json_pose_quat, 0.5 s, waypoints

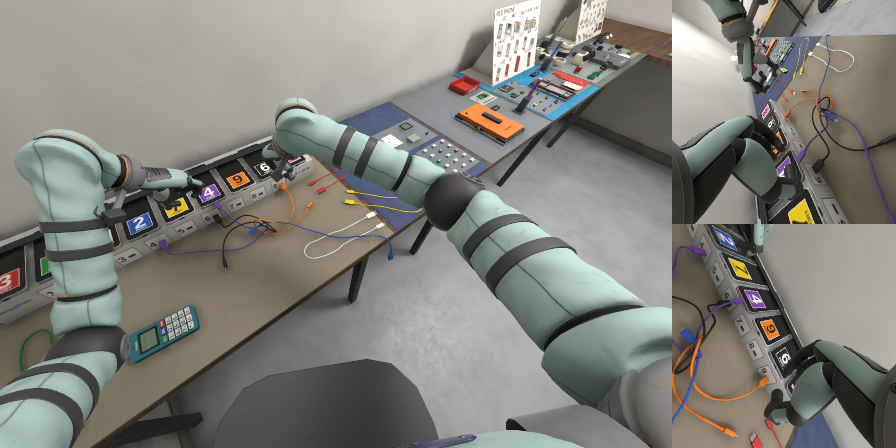R 614 46 908, 10 -13 -99, 73 69 -2, 13, tips 14 21 91, 14 58 92, 5 36 62. L 545 255 915, 15 10 -98, -56 83 0, 12, tips 14 -22 90, 14 -57 92, 5 -36 62. Base. Head -9 46. Camera 154 -11 1329, 57 -10 -82, -15 -99 2
{"right": {"position": [0.614, 0.046, 0.908], "rotation": [0.074, 0.393, 0.916, -0.040], "gripper": 0.013, "thumb": [0.014, 0.021, 0.091], "index": [0.014, 0.058, 0.092], "middle": [0.005, 0.036, 0.062]}, "left": {"position": [0.545, 0.255, 0.915], "rotation": [0.084, -0.291, 0.953, 0.026], "gripper": 0.012, "thumb": [0.014, -0.022, 0.090], "index": [0.014, -0.057, 0.092], "middle": [0.005, -0.036, 0.062]}, "base": [0.000, 0.000, 0.000], "head": [-0.149, 0.798]}

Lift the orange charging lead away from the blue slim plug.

{"right": {"position": [0.628, 0.084, 0.904], "rotation": [0.081, 0.352, 0.932, -0.031]}, "left": {"middle": [0.005, -0.037, 0.062]}}
